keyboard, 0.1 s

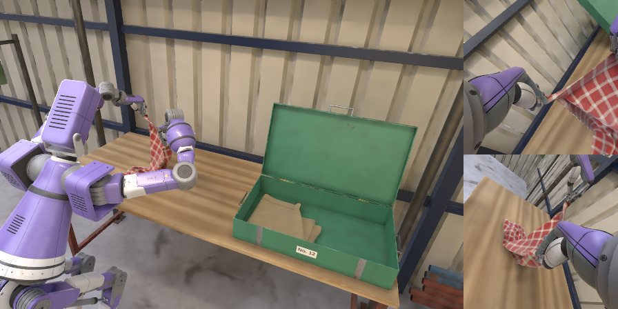R -297 671 1292, 6 99 14, -65 -7 76, 0, tips 15 45 122, 21 54 124, 4 55 124, -13 52 122. L -452 585 1466, 18 94 30, -78 32 -54, 0, tips 14 -57 119, 22 -46 124, 4 -49 125, -13 -47 122. Base. Camera 947, 2 48 87, 100 -4 0

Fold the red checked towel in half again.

R> d3 r11 w1 i1 e1 L> a3 r6 q1
